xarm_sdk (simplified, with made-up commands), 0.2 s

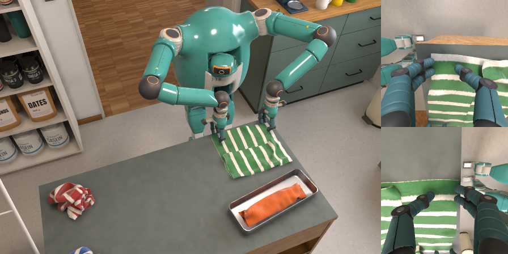R 375 -125 883, 0 0 -100, -100 2 0, 38, tips 0 -28 145, 12 27 147, -12 27 146. L 393 117 882, 0 0 -100, 100 -1 0, 38, tips 0 28 145, 12 -27 146, -12 -26 146. Base. Camera 1281 -576 2101, -62 22 -76, 34 94 -1
right.set_servo_cartesian([375.0, -125.4, 882.6, 179.9, -0.3, -91.1])
right.set_gripper_position(254)
right.move_thumb(0.0, -28.2, 145.2)
right.move_index(11.5, 26.8, 146.7)
right.move_middle(-11.5, 26.6, 146.3)
left.set_servo_cartesian([392.6, 117.1, 881.5, 179.9, -0.1, 89.5])
left.set_gripper_position(255)
left.move_thumb(0.0, 28.0, 145.3)
left.move_index(11.5, -27.4, 146.2)
left.move_middle(-11.5, -26.5, 146.2)
base.move(0.0, 0.0, 0.0)

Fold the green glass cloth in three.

right.set_servo_cartesian([375.0, -125.4, 881.1, 179.9, -0.3, -91.0])
right.move_thumb(0.0, -28.3, 145.1)
right.move_index(11.5, 26.9, 146.6)
right.move_middle(-11.5, 26.7, 146.2)
left.set_servo_cartesian([392.6, 117.1, 878.9, 180.0, -0.1, 89.5])
left.move_thumb(0.0, 28.1, 145.3)
left.move_index(11.5, -27.5, 146.1)
left.move_middle(-11.5, -26.6, 146.1)
